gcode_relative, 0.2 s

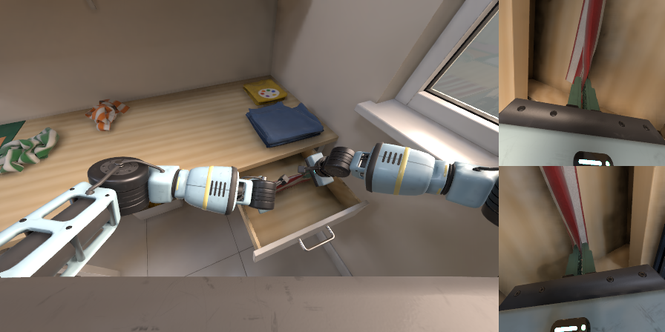R 592 -233 742, 42 17 -89, 83 33 46, 4. L 500 -39 740, 49 -3 -87, -83 -33 -45, 5. Base. Head 0 52. Camera 189 0 1305, 62 0 -78, 0 -100 0

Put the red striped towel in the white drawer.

T1 G91 G1 X-8.6 Y-3.6 Z-9.6 A-0.4 B1.3 C0.0 S6.0
T2 G91 G1 X-9.2 Y-3.5 Z-9.7 A-0.4 B1.3 C-0.1 S6.5
